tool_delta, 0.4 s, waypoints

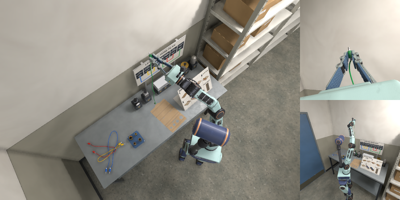R -30 850 603, -76 -26 59, 61 -1 79, 14. Base. Camera 2737, -5 92 38, 100 6 0

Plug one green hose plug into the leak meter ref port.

R500499500500500500486 B500500500
